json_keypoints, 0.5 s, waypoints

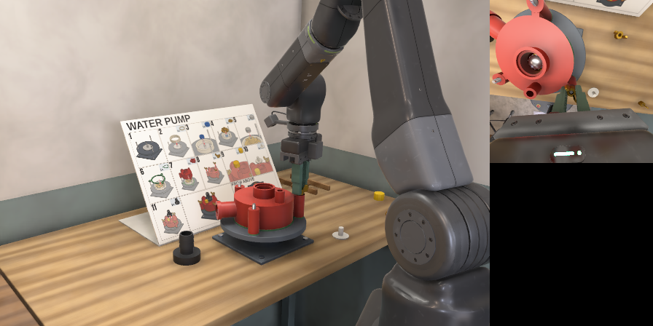R 387 -319 128, 0 0 -100, -14 -99 0, 16. Base. Camera 36 652 484, 43 -86 -28, -89 -46 1
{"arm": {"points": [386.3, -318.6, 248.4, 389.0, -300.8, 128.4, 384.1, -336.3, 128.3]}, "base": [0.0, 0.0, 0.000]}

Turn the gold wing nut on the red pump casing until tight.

{"arm": {"points": [386.2, -318.5, 247.6, 400.6, -288.1, 127.7, 372.0, -348.7, 127.6]}}
